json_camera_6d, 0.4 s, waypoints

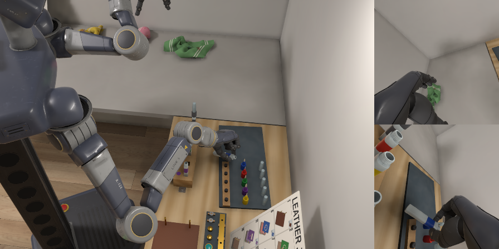R 150 106 1239, 42 76 50, 60 -65 47, 5, tips 15 33 124, 16 61 125, 7 45 62, -10 42 56, -22 41 51. L -126 -423 1325, 0 69 72, -91 29 -28, 96, tips 15 12 123, 21 -106 124, 4 -106 125, -13 -107 122, -28 -104 102. Base. Camera 1041, 0 -69 -72
{"right": {"position": [0.150, 0.106, 1.239], "rotation": [-0.678, -0.097, 0.728, 0.600, -0.645, 0.473], "gripper": 0.005, "thumb": [0.015, 0.033, 0.124], "index": [0.016, 0.061, 0.125], "middle": [0.007, 0.045, 0.062], "ring": [-0.010, 0.042, 0.056], "little": [-0.022, 0.041, 0.051]}, "left": {"position": [-0.126, -0.423, 1.325], "rotation": [0.404, 0.659, -0.635, -0.915, 0.289, -0.282], "gripper": 0.096, "thumb": [0.015, 0.012, 0.123], "index": [0.021, -0.106, 0.124], "middle": [0.004, -0.106, 0.125], "ring": [-0.013, -0.107, 0.122], "little": [-0.028, -0.104, 0.102]}, "base": [0.000, 0.000, 0.000]}

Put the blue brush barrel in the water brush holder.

{"right": {"position": [0.112, 0.123, 1.230], "rotation": [-0.780, 0.268, 0.566, 0.231, -0.717, 0.657], "gripper": 0.000, "thumb": [0.016, 0.042, 0.122], "index": [0.017, 0.050, 0.122], "middle": [0.007, 0.045, 0.062], "ring": [-0.011, 0.042, 0.057], "little": [-0.021, 0.041, 0.051]}, "left": {"position": [-0.126, -0.423, 1.325], "rotation": [0.404, 0.659, -0.635, -0.915, 0.289, -0.282], "gripper": 0.096, "thumb": [0.015, 0.012, 0.123], "index": [0.021, -0.106, 0.124], "middle": [0.004, -0.106, 0.125], "ring": [-0.013, -0.107, 0.122], "little": [-0.028, -0.104, 0.102]}, "base": [0.000, 0.000, 0.000]}
